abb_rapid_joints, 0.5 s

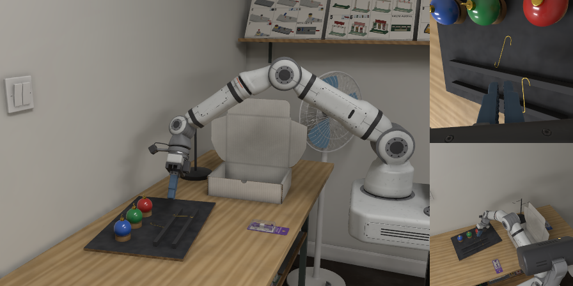R joints -10 53 73 38 56 -23, 710 233 95, -2 51 -86, 18 -84 -51, 6. Torso joints 490. Base. Camera 174 1505 612, 29 -93 -25, -95 -30 1
MoveAbsJ [-10.2,53.0,72.6,37.8,56.4,-22.6], vmax, fine, tool0;
g_MoveTo 6.0;
Set_torso [490.4];
Set_base [0.0,0.0,0.0];

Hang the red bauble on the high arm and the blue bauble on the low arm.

MoveAbsJ [-6.1,53.9,76.5,48.6,66.9,-35.0], vmax, fine, tool0;
g_MoveTo 8.0;
